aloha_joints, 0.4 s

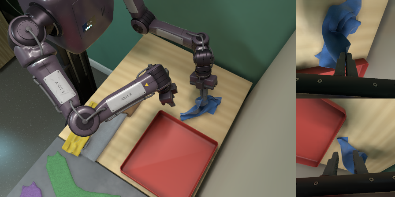R joints 57 20 -78 95 -69 -42 113, 467 39 951, 30 21 -93, -57 82 0, 30. L joints 16 6 1 83 -59 -67 -32, 574 153 911, 36 -24 -90, 93 3 36, 2. Torso joints 857. Base. Camera 656 -490 1957, -24 42 -88, 84 54 2
[0.275, 0.104, 0.010, 1.456, -1.022, -1.165, -0.557, 0.02, 1.001, 0.347, -1.364, 1.657, -1.207, -0.731, 1.980, 0.27, 0.857, 0.000, 0.000, 0.000]

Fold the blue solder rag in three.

[0.323, 0.177, -0.068, 1.429, -0.932, -1.037, -0.671, 0.00, 1.001, 0.348, -1.364, 1.658, -1.208, -0.732, 1.981, 0.27, 0.857, 0.000, 0.000, 0.000]
